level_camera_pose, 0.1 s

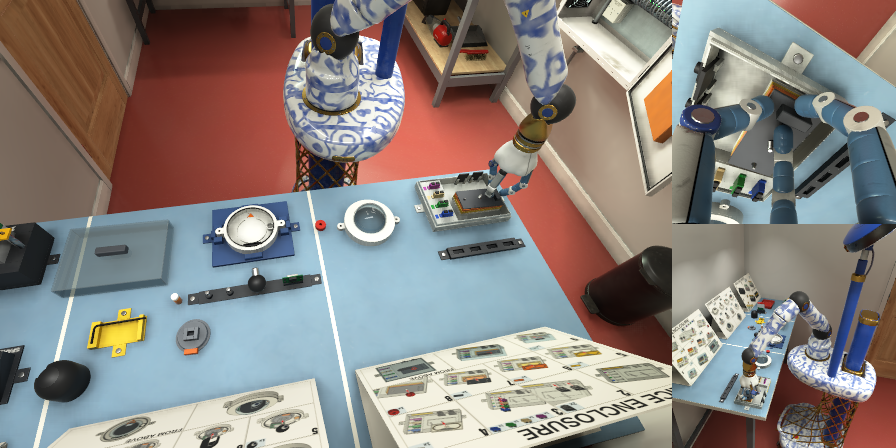R 446 639 540, 2 100 -3, 19 -3 -98, 22, tips 0 -18 146, 16 10 146, -17 9 146. Base. Camera 1542, 5 84 55, 100 -6 0
R612660385502600497519497402022t500500500i500500500m500500500 B500500500

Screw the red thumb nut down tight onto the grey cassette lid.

R611659385502600497519497402027t500497500i503501500m498502500
